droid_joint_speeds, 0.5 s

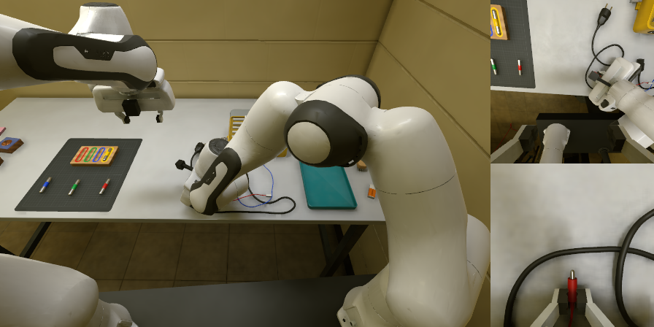R joints 41 39 9 118 8 -1 -22, 487 134 15, 21 37 -91, 87 -50 0, 9. L joints 15 -15 -1 132 0 63 14, 512 252 315, 0 0 -100, 0 -100 0, 80. Camera -84 -5 735, 69 -4 -72, -6 -100 0

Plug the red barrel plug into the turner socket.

[0.20, -0.33, -0.24, 0.17, 0.09, 0.13, 0.26, 1.00, 0.00, 0.00, 0.00, 0.00, 0.00, 0.00, 0.00, 0.00]
